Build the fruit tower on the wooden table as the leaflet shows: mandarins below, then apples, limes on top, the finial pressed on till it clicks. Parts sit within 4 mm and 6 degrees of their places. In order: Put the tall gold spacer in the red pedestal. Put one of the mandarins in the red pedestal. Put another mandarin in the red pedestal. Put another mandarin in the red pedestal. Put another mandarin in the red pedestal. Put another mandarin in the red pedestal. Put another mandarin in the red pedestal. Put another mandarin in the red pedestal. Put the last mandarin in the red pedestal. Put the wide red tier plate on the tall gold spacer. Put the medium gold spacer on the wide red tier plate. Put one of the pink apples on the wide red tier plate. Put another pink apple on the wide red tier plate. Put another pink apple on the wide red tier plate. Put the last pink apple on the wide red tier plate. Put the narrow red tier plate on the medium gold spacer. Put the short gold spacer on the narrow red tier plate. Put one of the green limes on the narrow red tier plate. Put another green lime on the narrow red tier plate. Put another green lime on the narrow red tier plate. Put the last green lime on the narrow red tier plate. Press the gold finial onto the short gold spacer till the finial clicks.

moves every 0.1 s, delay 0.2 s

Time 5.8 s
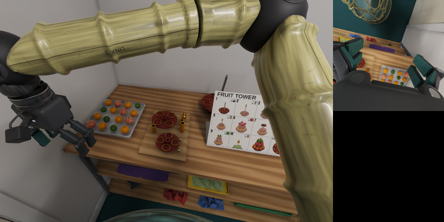C541 R432578304500600500403500524112e549511331 E514541

hold
R500498500
R500494500e500494500
R500487500e500487500
R500481499e500481500
R500477499e500479500
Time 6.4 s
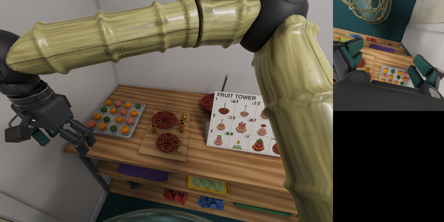C541 R432577304500600500403500524112e549511331 E514541

R500473500e500476499
R500476500e500477499
R500478500e500478500
R500479500e500479500
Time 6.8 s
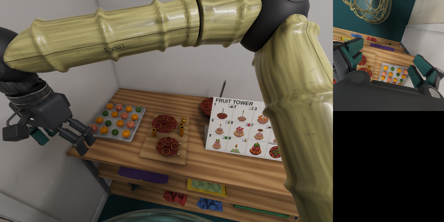C541 R432576304500600500403500524112e549510331 E514541

R500479500e500479500
R500480500e500480500
R500480500e500480500
R500479500e500480500
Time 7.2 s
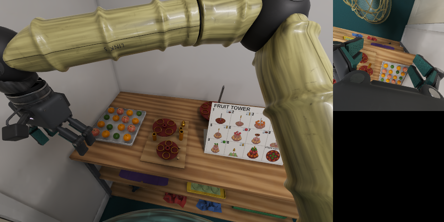C541 R432576304500600500403500524112e549510331 E514541

R500479500e500479500
R500479500e500479500
R500481500e500480500
R500481500e500481500
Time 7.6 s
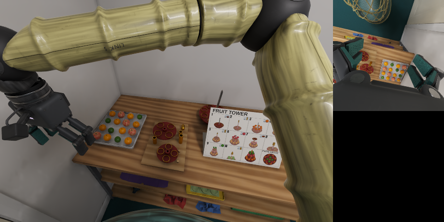C541 R432576304500600500403500524112e549510331 E514541

R500481500e500481500
R500481500e500481500
R500484500e499482501
R500489500e499485502
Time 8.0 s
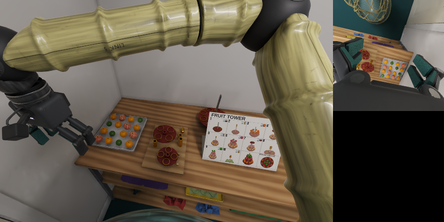C541 R432576304500600500403500524112e549510331 E514541

hold
hold
hold
hold
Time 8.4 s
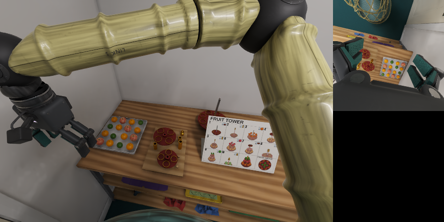C541 R432578305500600500403500524112e549511332 E514541

hold
B500500501
B503500508
B509500522
R499500501 B514500538
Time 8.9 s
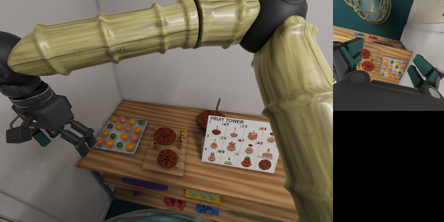C541 R432578305500600500403500524112e548511332 E514541

R498501502 B519501552
B523501562
B525502567
B526502571
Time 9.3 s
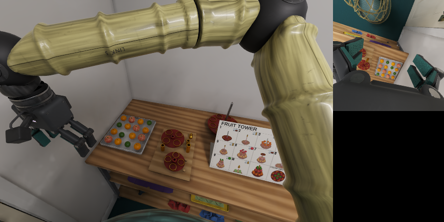C541 R431578304500600500403500524112e546511334 E514541

B526502568
B525502564
B521501554
B516501541
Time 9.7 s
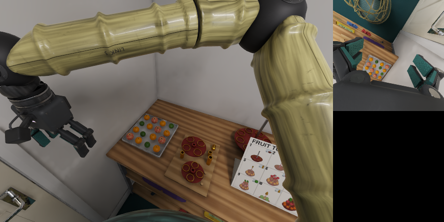C541 R431578304500600500403500524112e546511334 E514541

B510500528
hold
R501499499
hold
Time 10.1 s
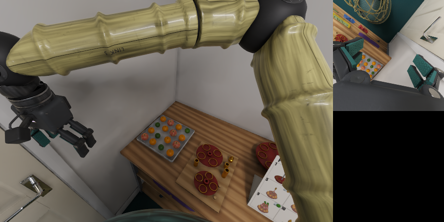C541 R431578304500600500403500524112e549511331 E514541

hold
hold
hold
hold
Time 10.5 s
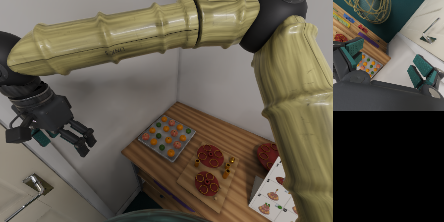C541 R432578304500600500403500524112e549511331 E514541

hold
hold
hold
E492503
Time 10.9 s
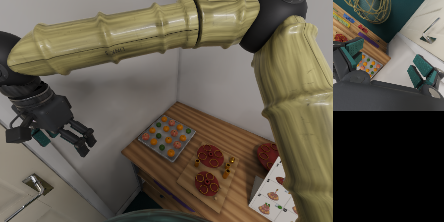C541 R432578305500600500403500524112e549511332 E514541

E468510
E437520
E413527
E408529
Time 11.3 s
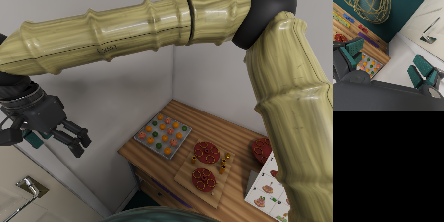C543 R424577297500600500401500514112e537510337 E508543

E424524
hold
hold
hold
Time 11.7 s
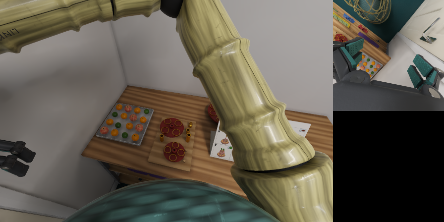C549 R405575270500600500402500480112e499508345 E489549

hold
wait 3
R500500500
R500500501500501500500
R501501503501502500500
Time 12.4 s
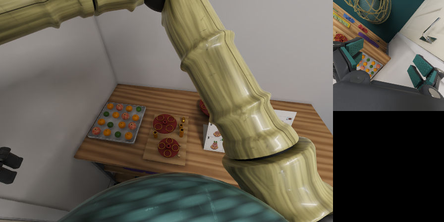C549 R404575268500600500403500478112e496508345 E487550

R501503506501504500500
R502504509501505500500e504503504
R502505512502507500500e505504505
R503506514503509500500e506503505
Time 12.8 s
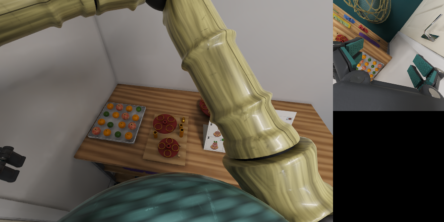C549 R404576271500600501402500483112e497508346 E487550

R504507516503511500500e507502505
R505509519503512501500e509502506
R506510522504513501500e510503507
R507511525504515501500e511505508
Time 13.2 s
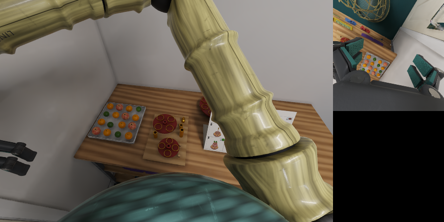C549 R406579278500600506400500498112e500509349 E487550

R508511526505517501500e512504508
R509512528505519501500e514503508
R510513529505519501500e514504508
R512515531506520502500e515505509
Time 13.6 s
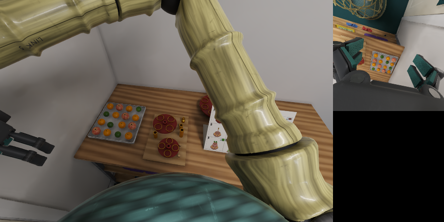C549 R409584289501599512403498523112e506511352 E487550

R513516534507522503500e517505509
R515516534506523503500e518506509
R517517535507524503500e519507510
R519518535507525503500e519507510
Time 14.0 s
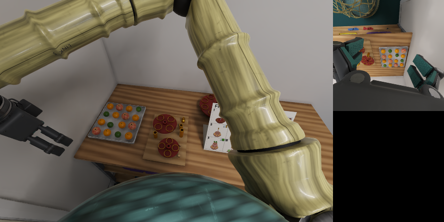C549 R415591303502598520416491553112e513514356 E487550

R520519535507525504500e520507510
R522519536508525504500e520508509
R524519536508526505500e522508509
R526520535508527506500e523509509
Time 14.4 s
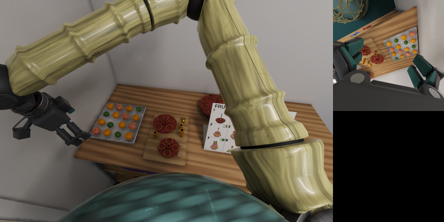C549 R423599319506596529442480579112e522517361 E487550

R528521535509527506500e524509509
R529522534509527506500e524510508
R530521533509527507500e524511508
R532521531510527507500e525511508
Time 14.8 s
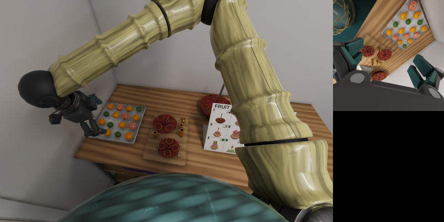C549 R435608334510592537480465592112e533522365 E487550

R533522529510527508500e525511507
R534522527510526508500e525511506
R535521525510526508500e525512506
R535522524510526509500e525512505
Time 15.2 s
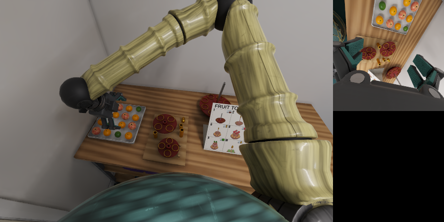C549 R449617347515588545522453585112e544527368 E487550

R536522522510525509500
R536520519510524509500
R536520517510523510500
R536520515510522510500
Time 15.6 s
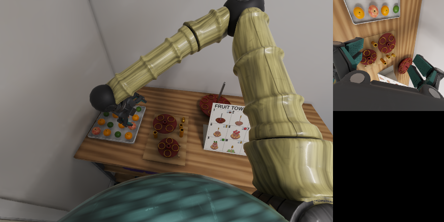C549 R465627357522584550558448562112e555532370 E487550

R536520514510522509500
R535519511510522509500e522511501
R533518509510521510500e521510500
R532517507510519510500e521509499
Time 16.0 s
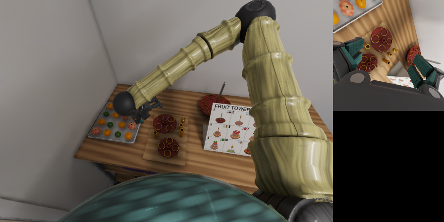C550 R480635364527580554582452531112e566538371 E487550

R532516506509518509500e522510499
R531516505509518509500e521511499
R529515503509517509500e520510499
R527514501508515508500e518510498
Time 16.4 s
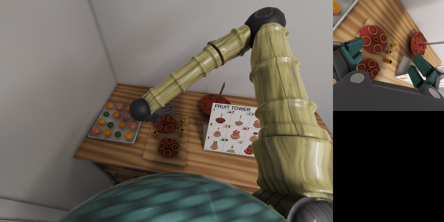C549 R494643367531576557593463500112e576542370 E487550

R527513500508515508500e519509498
R525512499507513508500e517508497
R523511499507513507500e516507498
R521510499507512507500e512508497
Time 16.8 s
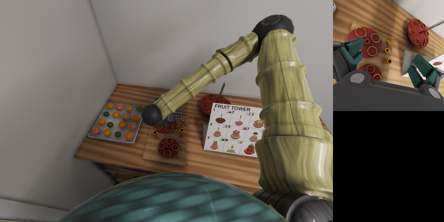C549 R506649367533574558594477476112e585547369 E487550

R518509498506510506500e514507498
R517508497505509506500e512506497
R515507497505509505500e510506498
R513506498504508504500e508505498
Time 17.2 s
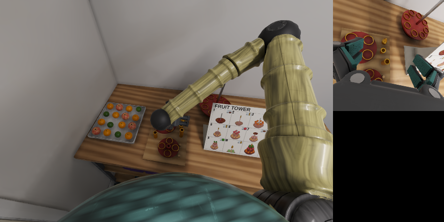C549 R514653366536572560591489459112e590550368 E487550

R511505498503506504500e508502498
R509504498503505503500
R507503498503504502500
R505503499502503502500
